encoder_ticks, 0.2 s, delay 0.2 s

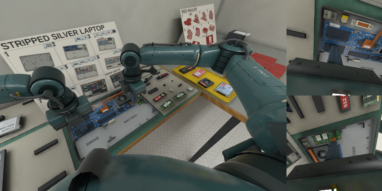R joints 87 33 -88 105 87 -90 146, 433 -104 27, 2 0 -100, -96 -28 -2, 0. L joints 98 37 -102 119 -88 80 -80, 369 109 26, 1 0 -100, 31 -95 0, 0. Torso joints 254. Base. Head -20 46. Camera 102 -27 401, 66 -24 -72, -34 -94 0
3035,2428,1042,3246,3034,1022,3705,0,3168,2466,886,3406,1051,2964,1136,0,254,0,0,2048,1822,2570

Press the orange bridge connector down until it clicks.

3064,2468,1071,3278,3078,986,3692,37,3226,2547,901,3432,1113,3002,1153,0,253,0,0,2048,1822,2570
